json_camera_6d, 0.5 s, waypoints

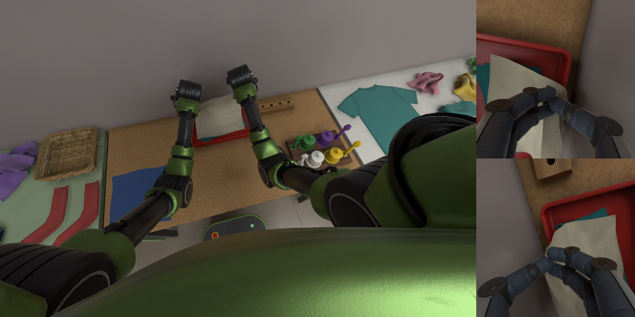R -5 -305 849, -2 20 98, 9 98 -20, 0, tips 0 -11 141, 12 -1 141, -12 -4 144. L -208 -252 850, -7 21 97, -31 -93 18, 0, tips 0 2 140, 12 -8 143, -12 -7 144. Base. Camera 795, 0 -42 -91
{"right": {"position": [-0.005, -0.305, 0.849], "rotation": [0.996, -0.085, 0.038, 0.091, 0.975, -0.201], "gripper": 0.000, "thumb": [0.000, -0.011, 0.141], "index": [0.012, -0.001, 0.141], "middle": [-0.012, -0.004, 0.144]}, "left": {"position": [-0.208, -0.252, 0.850], "rotation": [-0.949, 0.284, -0.134, -0.305, -0.935, 0.183], "gripper": 0.000, "thumb": [0.000, 0.002, 0.140], "index": [0.012, -0.008, 0.143], "middle": [-0.012, -0.007, 0.144]}, "base": [0.000, 0.000, 0.000]}

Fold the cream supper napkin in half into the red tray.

{"right": {"position": [-0.007, -0.301, 0.878], "rotation": [0.996, -0.083, 0.042, 0.090, 0.977, -0.193], "gripper": 0.000, "thumb": [0.000, 0.008, 0.131], "index": [0.012, -0.009, 0.136], "middle": [-0.012, -0.022, 0.133]}, "left": {"position": [-0.210, -0.249, 0.872], "rotation": [-0.949, 0.284, -0.133, -0.305, -0.936, 0.178], "gripper": 0.000, "thumb": [0.000, -0.017, 0.128], "index": [0.012, 0.005, 0.136], "middle": [-0.012, 0.012, 0.135]}, "base": [0.000, 0.000, 0.000]}
